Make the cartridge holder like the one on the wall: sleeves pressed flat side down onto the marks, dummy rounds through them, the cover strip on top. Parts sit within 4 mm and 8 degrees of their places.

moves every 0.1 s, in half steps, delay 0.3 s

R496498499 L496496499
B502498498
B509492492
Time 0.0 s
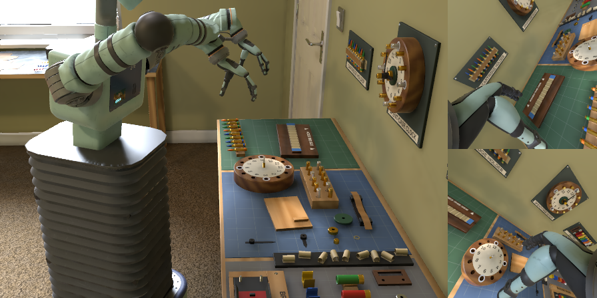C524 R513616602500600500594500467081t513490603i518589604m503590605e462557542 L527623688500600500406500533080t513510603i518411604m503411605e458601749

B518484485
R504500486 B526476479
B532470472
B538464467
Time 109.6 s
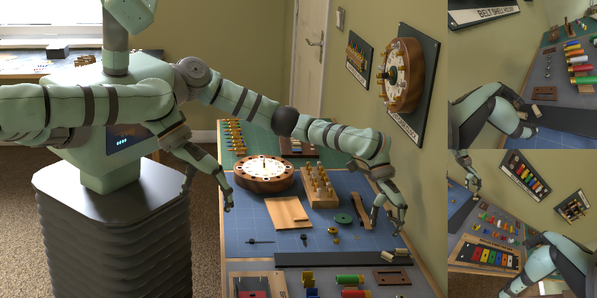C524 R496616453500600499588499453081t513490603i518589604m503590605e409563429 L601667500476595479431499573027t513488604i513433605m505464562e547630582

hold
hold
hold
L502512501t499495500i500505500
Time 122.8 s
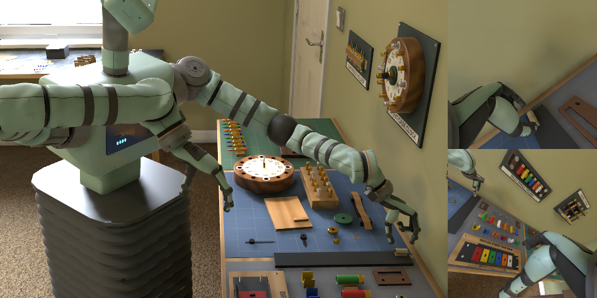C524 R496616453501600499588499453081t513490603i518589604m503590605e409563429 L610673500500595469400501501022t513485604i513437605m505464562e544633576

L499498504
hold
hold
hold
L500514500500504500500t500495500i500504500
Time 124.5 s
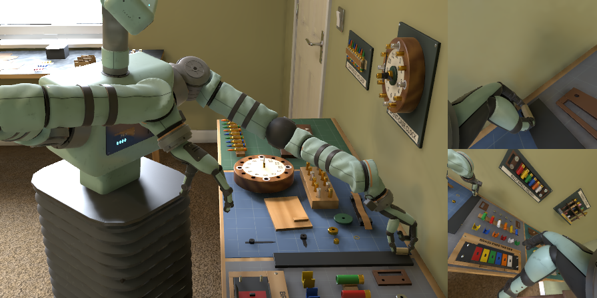C524 R496616453500600500588499453081t513490603i518589604m503590605e409563429 L611680499499595469400500503010t513477605i513444605m505464562e543634574

L485406556t500495499m500500497e518480563
L476428587e511488590
L472458609m500500498e500496608
L470480618
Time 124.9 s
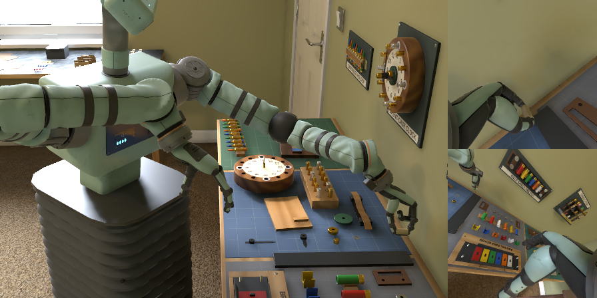C524 R496616453500600500588499453081t513490603i518589604m503590605e409563429 L610665504500595469400501503008t513476604i513446605m505463559e545632579

L469492620
L469498620
L469498622
L469498622
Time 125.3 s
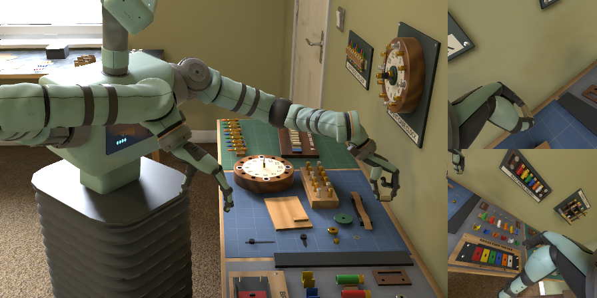C524 R496616453500600500588499453081t513490603i518589604m503590605e409563429 L604657528500595469400501503008t513476604i513446605m505463557e545631603

L469500622
L469500622
L469498620e434452590
L467498620e429458578
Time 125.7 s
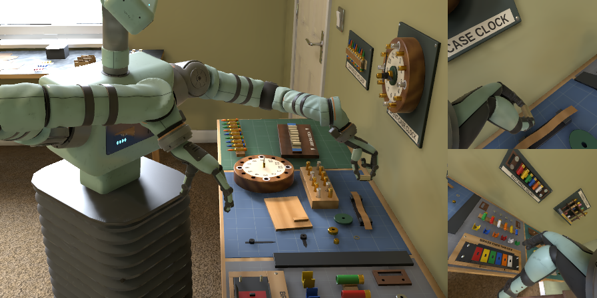C524 R496616453500600500588499453081t513490603i518589604m503590605e409563429 L598657554500595469400501503008t513476604i513446605m505463556e537626630

L467498620e421476570
L469498620e415494560
L469498622e414506549
L469498622502498501500e414510541
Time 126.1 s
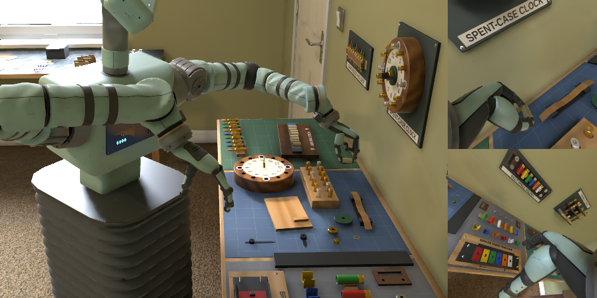C524 R496616453500600500588499453081t513490603i518589604m503590605e409563429 L592657581499595469400501504008t513476604i513446605m505463556e522615651

L469498622
L469498622
L468498624
L468498624
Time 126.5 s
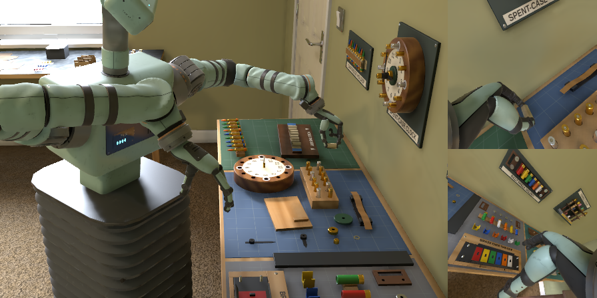C524 R496616453500600500588499453081t513490603i518589604m503590605e409563429 L585657611499595469400500503008t513476604i513446605m505463556e498616664

L467498622
L467498622
L469498620e465512501
L470498618e478514498
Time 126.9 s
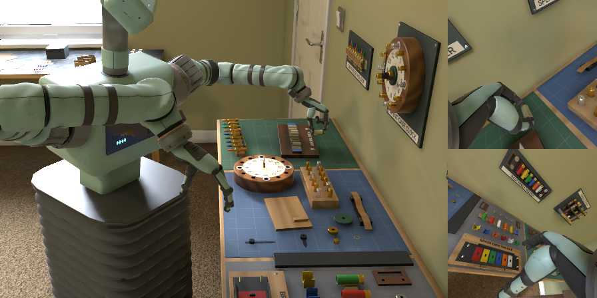C524 R496616453500600499588499453081t513490603i518589604m503590605e409563429 L579657635500595469400500503008t513476604i513446605m505463556e487617667

L467500620499498502500
L467502620
L470508616
L473530607
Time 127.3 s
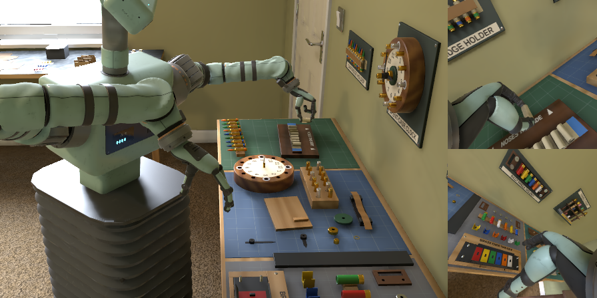C524 R496616453500600499588499453081t513490603i518589604m503590605e409563429 L573657661499595469400500503008t513476604i513446605m505463556e478620668

L475552591
L484558558
L493552525
L496530507
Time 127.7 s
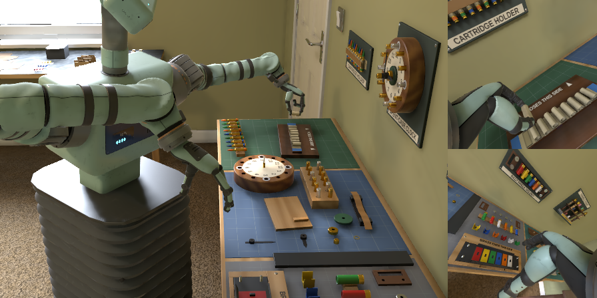C524 R496616453500600499588499453081t513490603i518589604m503590605e409563429 L567663686499595468400500502008t513476604i513446605m505463556e481622667

hold
hold
hold
hold
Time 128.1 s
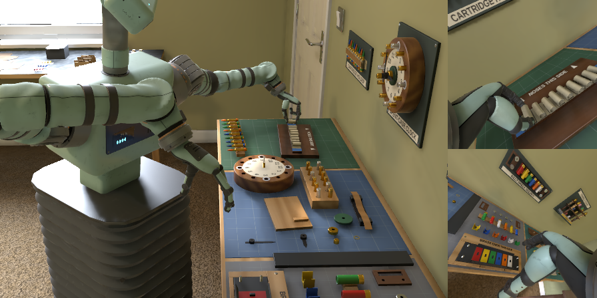C524 R496616453500600499588499453081t513490603i518589604m503590605e409563429 L566672692499595468400500502008t513476604i513446605m505463556e486626665

hold
hold
L499496498
hold
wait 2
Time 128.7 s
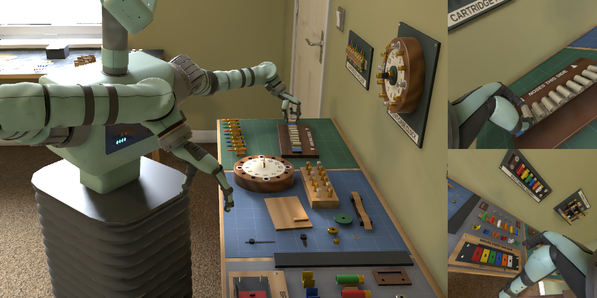C524 R496616453500600499588499453081t513490603i518589604m503590605e409563429 L566672692499595469400500502008t513476604i513446605m505463556e485626665

L500502500501500498500
L502508501
L500510500
L500510500
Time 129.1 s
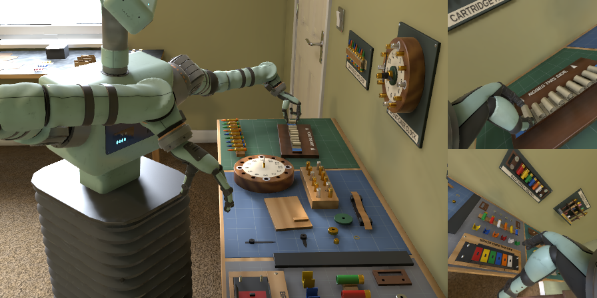C524 R496616453500600499588499453081t513490603i518589604m503590605e409563429 L566672691499595469400500502008t513476604i513446605m505463556e485626665

L498506501
hold
L498498499
hold
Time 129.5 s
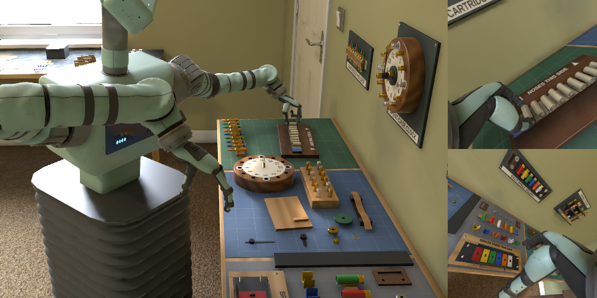C524 R496616453500600499588499453081t513490603i518589604m503590605e409563429 L567675692500595469400500502008t513476604i513446605m505463556e487628664

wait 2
L496496499t501498499i500502499
Lt499500500i500501500
Lt500501500i500499500
Lt500502500i500498500
